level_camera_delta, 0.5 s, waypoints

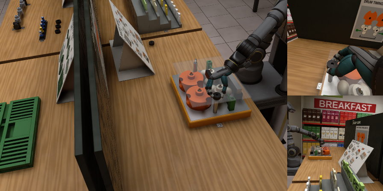R 230 806 868, -12 78 -62, -99 -7 10, 25, tips 13 18 104, 17 56 105, 3 56 105. Base. Camera 949, -5 67 74, 100 8 0

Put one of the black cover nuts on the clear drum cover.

R500499499500500500503t500499500i499501500m500502500 B500500500
